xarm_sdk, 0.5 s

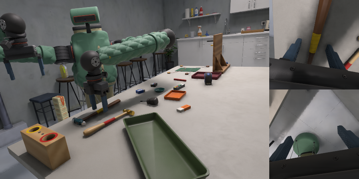R 707 -325 200, 0 0 -100, 0 -100 0, 110. L 821 -53 23, 0 0 -100, 78 62 0, 60. Camera 1556 -77 311, -92 24 -29, 28 95 -11
right.set_servo_cartesian([706.6, -325.3, 199.6, -180.0, 0.1, 0.0])
right.set_gripper_position(850)
left.set_servo_cartesian([820.7, -53.0, 23.1, 180.0, 0.0, 128.4])
left.set_gripper_position(465)

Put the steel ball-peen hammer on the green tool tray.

right.set_servo_cartesian([706.4, -325.1, 199.8, -180.0, 0.1, 0.0])
left.set_servo_cartesian([820.3, -52.7, 13.7, 180.0, 0.0, 128.4])
left.set_gripper_position(156)
